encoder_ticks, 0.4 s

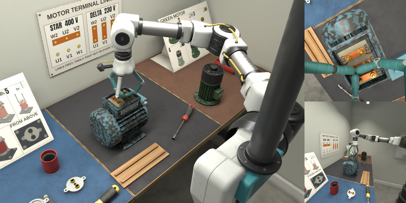R joints 97 34 -88 84 -87 95 -75, 573 -102 190, 0 0 -100, 57 -82 0, 4, tips 0 -7 166, 7 4 167, -8 5 167. Torso joints 333. Base. Camera -134 443 947, 54 -54 -65, -67 -74 5
3157,2438,1052,3008,1059,3134,1200,4,0,-7,166,7,4,167,-8,5,167,333,0,0,2048

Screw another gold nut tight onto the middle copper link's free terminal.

3157,2440,1050,3011,1061,3131,1887,0,0,-2,164,-1,0,163,0,0,163,333,0,0,2048
